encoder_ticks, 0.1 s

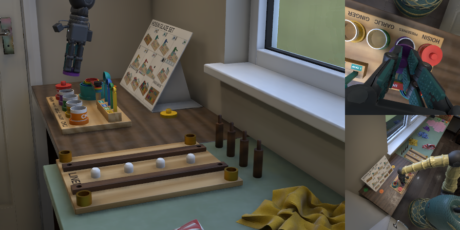R joints 156 1 10 114 -2 -53 20, 608 -141 153, -20 3 -98, 16 99 0, 14. Torso joints 503. Base. Camera 90 -1734 497, 47 83 -30, 87 -50 0
3821,2063,2158,3350,2023,1441,2270,14,503,0,0,2048

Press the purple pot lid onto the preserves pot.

3805,2058,2163,3366,2028,1473,2273,8,503,0,0,2048
